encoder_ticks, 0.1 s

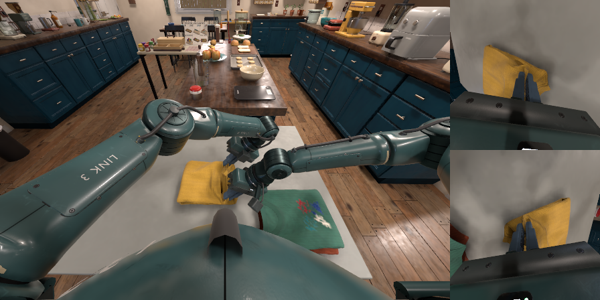R joints 85 38 -112 120 76 -36 82, 345 -12 839, 1 56 -83, -2 83 56, 6. L joints 88 -20 -122 47 -84 98 64, 482 -8 841, 0 57 -82, 0 -82 -57, 5. Torso joints 372. Base. Head 0 46. Camera 110 0 1301, 69 0 -72, 0 -100 0
3012,2486,773,3417,2912,1633,2986,6,3049,1826,656,2581,1089,3158,2781,5,372,0,0,2048,2048,2572

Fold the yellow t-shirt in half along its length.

3012,2482,775,3416,2912,1631,2990,7,3049,1824,654,2579,1088,3162,2780,20,372,0,0,2048,2047,2572
